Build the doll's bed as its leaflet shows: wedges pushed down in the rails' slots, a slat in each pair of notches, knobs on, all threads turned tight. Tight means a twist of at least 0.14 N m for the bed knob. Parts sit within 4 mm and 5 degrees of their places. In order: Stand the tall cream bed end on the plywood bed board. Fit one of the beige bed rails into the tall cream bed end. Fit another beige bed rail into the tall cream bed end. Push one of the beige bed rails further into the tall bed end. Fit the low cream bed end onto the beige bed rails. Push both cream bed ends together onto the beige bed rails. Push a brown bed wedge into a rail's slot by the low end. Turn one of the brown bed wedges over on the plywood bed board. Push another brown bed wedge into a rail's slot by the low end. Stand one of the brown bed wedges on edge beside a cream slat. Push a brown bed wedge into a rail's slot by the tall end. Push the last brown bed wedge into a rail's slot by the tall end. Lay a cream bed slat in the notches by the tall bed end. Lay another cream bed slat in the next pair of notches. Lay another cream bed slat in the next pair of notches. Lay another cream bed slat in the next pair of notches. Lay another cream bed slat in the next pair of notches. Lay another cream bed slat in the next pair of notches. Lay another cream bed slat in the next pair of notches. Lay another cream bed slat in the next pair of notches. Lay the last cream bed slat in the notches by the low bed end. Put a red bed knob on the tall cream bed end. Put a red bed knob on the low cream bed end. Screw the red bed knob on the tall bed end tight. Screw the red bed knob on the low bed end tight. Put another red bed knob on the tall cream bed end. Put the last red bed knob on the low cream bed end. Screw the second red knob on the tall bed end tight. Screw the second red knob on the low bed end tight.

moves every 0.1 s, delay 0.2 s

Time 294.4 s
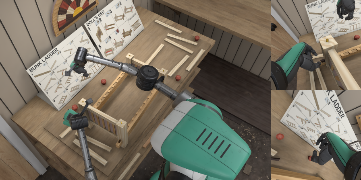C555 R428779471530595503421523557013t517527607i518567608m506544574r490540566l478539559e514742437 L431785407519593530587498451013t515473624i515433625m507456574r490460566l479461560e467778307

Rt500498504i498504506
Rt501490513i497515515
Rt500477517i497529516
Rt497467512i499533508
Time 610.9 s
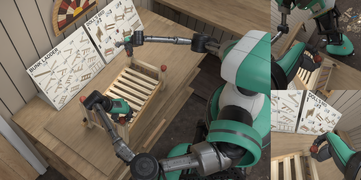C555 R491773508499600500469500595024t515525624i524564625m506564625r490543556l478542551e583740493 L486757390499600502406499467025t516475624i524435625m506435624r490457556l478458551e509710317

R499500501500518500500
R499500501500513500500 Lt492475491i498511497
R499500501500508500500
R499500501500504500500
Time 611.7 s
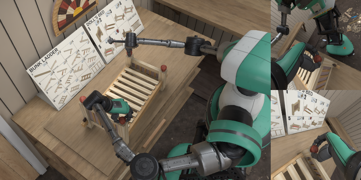C555 R491773508499600501502499600024t513525624i524563625m506564625r490543556l478542551e575740487 L486757390499600502406500467025t516474624i524435625m506435625r490457556l478458551e509710317

R499498501500478500500t500499500i500501500m500501500 Lt491475491
R499499500500465500500t499499500i500501500m500502500
R500499500500456500500t499499499i500502499m500502499
R501499500500453500500t499498499i500503499m500502499
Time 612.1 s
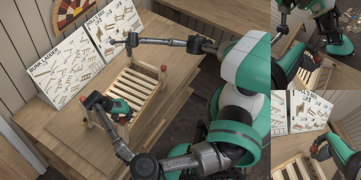C555 R491772508499600501486499599028t514522625i524565626m506566626r490543556l478542551e579739490 L486757390499600502406500467025t516474624i524435625m506435625r490457556l478458551e509710317

R501500500500452500500t500495500i500508500m500507500r500499504l500499503e534492520
R500501501500451500500t501497500
R500500501499451500500t501499500m501505500r500498507l501498506
R501500501499452500500t501501500r500500504l501499503
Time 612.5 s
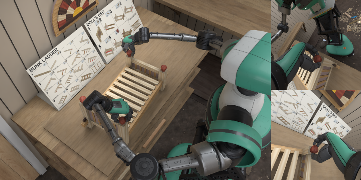C555 R491772507500600501427499568034t513520624i524568625m506569625r490543556l478541551e593738499 L486757390499600502406500467025t515474624i524435625m506434625r490457556l478458551e509710317

R501499501500452500500r500501504
R500499502500452500500r500500502l500500502
R500500501499452500500r500500502
R500500500499454500500
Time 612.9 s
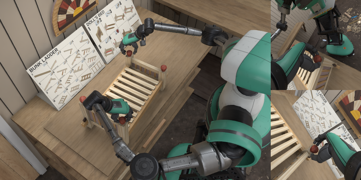C555 R491772507501600502400500503039t514519624i524573625m506574625r490542563l479540556e598735502 L486757390499600502406500467025t515474624i524435625m506434625r490457556l478458551e509710317

R499500500499466501500r500499501l500500502
R499500500500480501500r500499501
R501500501500492500500
Rr500499501l501500501
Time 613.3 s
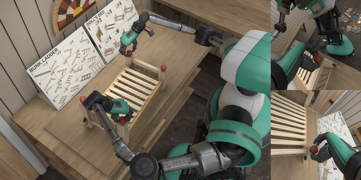C555 R491772507500600500417500444039t514519624i524573625m507574625r490541565l478539558e589733499 L486757390499600502406500467025t515474624i524435625m506434625r490457556l478458551e509710317

R500500502500500500500
hold
hold
hold
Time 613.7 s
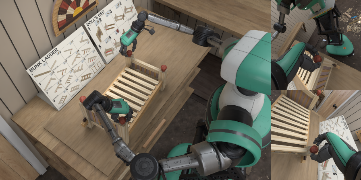C555 R491772507499600500422500438039t514519624i524573625m507574625r490540566l479539560e587733498 L486757390499600502406500467025t514474624i524435625m506434625r490457556l478458551e509710317

hold
hold
R500501501
hold
R500501501
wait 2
Rt501505500i499495500m500496500
hold
R501500501500501500500i500495500m500496500
Rt500499500i500495500m500496500
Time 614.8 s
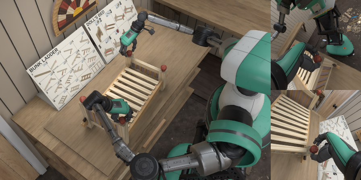C555 R491772507499600501422500438038t515520624i524572625m507573625r490540566l479539560e587733498 L486757390499600502406500467025t514474624i524435625m506434625r490457556l478458551e509710317

R500500500t500498500i500495500m500496500
R499500500500501500500i500495500m500496500
Ri500501500m500496500
Rm500496500
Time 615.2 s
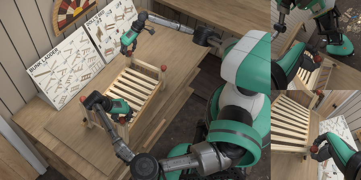C555 R491772507499600501421500439030t515522624i524566626m506568625r490540566l479539560e587733498 L486757390499600502406500467025t514474624i524435625m506434625r490457556l478458551e509710317

R501500502500501500500t500501500i500499500m499500500
R501500502500502500500t501511498i499492498m500496498r500500499l500500499
R500501501500507500500t502520496i499488497m499492497r500500497l500500497
R500501501500512500500t502521495i498488496m500490496l501500497
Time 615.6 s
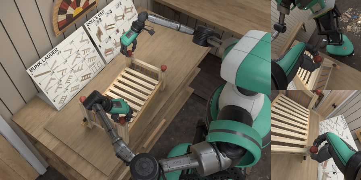C555 R491772507499600501420500440031t515521624i524567626m506566626r490540566l479539560e587733498 L486757390499600502406500467025t514474624i524435625m506434625r490457556l478458551e509710317

R500501501500516500500t502521495i498488497m499490497r500500497
R500502501500518500500m500489496r500500497l501501498
R500502501499519500500t505523493i498487496m500488495l500500498
R500503502499518500500t507526492i497486495m500487495r500500497l500500498
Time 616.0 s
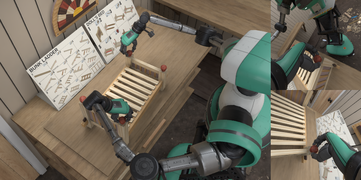C555 R491773507499600501412500453025t513524624i524564625m506565625r490540563l479539557e591734500 L486757390499600502406500467025t514474624i524435625m506434625r490457556l478458551e509710317

R500503502500513500500t508527491i497486495m499486494r500500497l500500498
R500503501500509500500t509527491l500501498
R500500501500499500500t510527491r500501497l500501498 L500500501500500500500
hold
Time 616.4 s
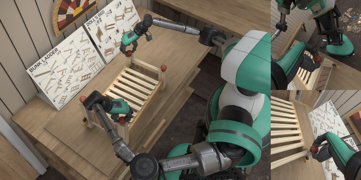C555 R491773507499600500403499476024t511525624i524562625m506565625r490540560l479540554e596735501 L486757390499600502406500467025t514474624i524435625m506434625r490457556l478458551e509710317

Ri497485495l500501498
hold
Rt510527491r500501499 Lt495476492m500513495
hold
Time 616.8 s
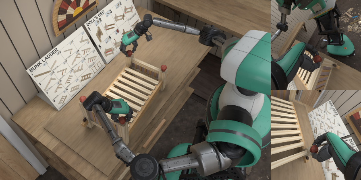C555 R491773507499600500403499474024t512525624i525563625m506565625r490541557l478541551e596735501 L486757390500600502406500466025t513474624i524435625m506434625r490457556l478458551e509711317

R499501501500503500500
R499501501500506500500t511527491r499502499
R500501501500506500500
R500501501500505500500
hold
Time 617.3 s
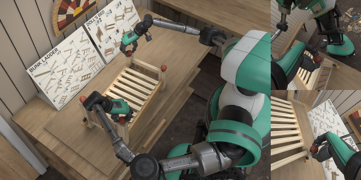C555 R491773507499600500402499478024t512525624i525563625m506564625r490542556l478541551e596735501 L486757390499600502406500466025t513474624i524435625m506434625r490457556l478458551e509711317

R500500501500502500500
Lt496475491
hold
Rt510524493i497487496m500489496 Lt497479493i499509497m500511495
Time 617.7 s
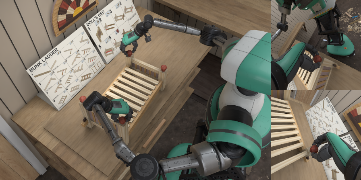C555 R491773507499600500402499482024t513525624i525563625m506565625r490543556l478542551e597735501 L486757390500600502406500466025t513474624i524435625m506434625r490457556l478458551e509711317

Rt504510498i499494498m500495498 Lt498491498i499504499m500505498
Rt500499500i500501500m500501500 L500499501t500501500i500499500m500499500
R500499501
R500498501t500499500i500502500m500502500 L500498501t499501500i500498500m500498500
R500489501t500498500i500502500m500502500 L500489500t499502500i500498500m500498500
R502478501t500496500i500504500m500504500 L501477498t499504500i500495500m500495500r500500501
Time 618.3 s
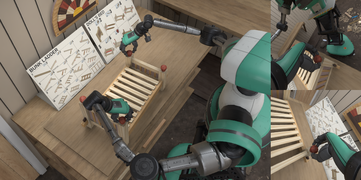C555 R491772507499600500402499483028t513523624i525565626m506566625r490543556l478542551e597735501 L486756390499600502406500467029t514477624i524433625m506433625r490457556l478458551e509711317

R508468503t501491500i499513499m500509500r500499502l500500503 L504468492t500509500i500489500m500490500r500501502l500501501
R515464506t502487500i499516499m500514500r500498506l500499503 L507464485t501513500i500485500m500485500r500502506l501502505
R520465508i499515500m500514500r500498505l501498506 L509466479r500501504l500502504e505486482
R523470509t501494500i499508500r501498504 L510471477r500503505l501502506
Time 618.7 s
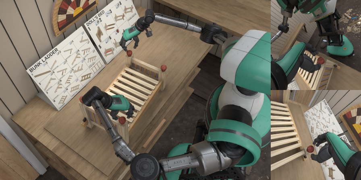C555 R493763508499600500401499483041t513517624i525573625m506573625r490542557l478541552e598733503 L487746388499600502406500467042t513483624i524425625m506425625r490458557l478459551e509708316

R523476509r501498503l500500503 L510476478t501502500r500502504
R520480509r500499503l500500502 L509479480l501501504
R516483508l500500502 L506482484r500500502
R513486506r500500502 L505486487
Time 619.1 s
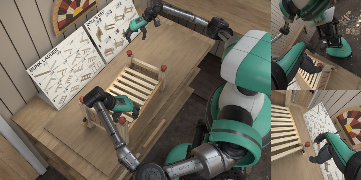C555 R502750512499600501401499483061t515509624i524584625m506584625r491539563l478540557e605728506 L491734379499600502406499467060t515491624i524416625m506416625r490461563l479461558e512703307

R508491503 L503491492r500499501
R503496501r500501501 Lr500499501
Rr500501501l501499501 Lr500499501
hold
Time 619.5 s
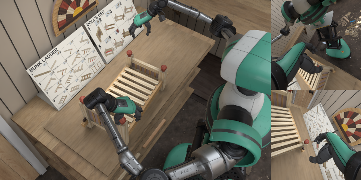C555 R507745514499600500401499483061t515509624i524584625m506584625r490539565l478540559e609725508 L493729374499600502406499467060t515491624i524416625m506416625r490460565l479461559e514702303

hold
hold
hold
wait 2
R500499499
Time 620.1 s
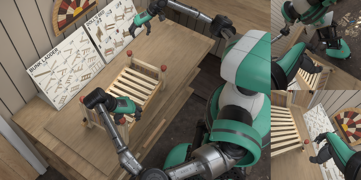C555 R507745514499600500401499483061t515509624i524584625m506584625r490540566l479539560e609725508 L493729374499600502406500467060t515491624i524416625m506416625r490460566l479461559e514702303

hold
hold
hold
hold
hold
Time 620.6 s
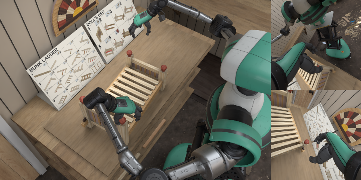C555 R507745514499600500401499483061t515509624i524584625m506584625r490540566l479539560e609725508 L493729374499600502406500467060t515491624i524416625m506416625r490460566l479461559e514702303

hold
hold
hold
hold
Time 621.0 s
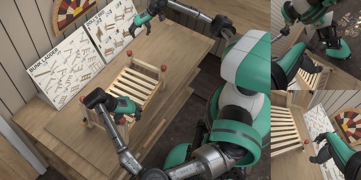C555 R507745514499600500401499483061t515509624i524584625m506584625r490540566l479539560e609725508 L493729374499600502406500467060t515491624i524416625m506416625r490460566l479461559e514702303

hold
hold
hold
hold
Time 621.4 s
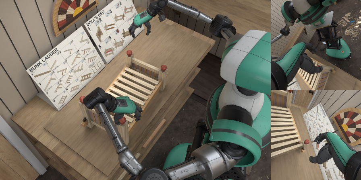C555 R507745514499600500401499483061t515509624i524584625m506584625r490540566l479539560e609725508 L493729374499600502406500467060t515491624i524416625m506416625r490460566l479461559e514702303

done
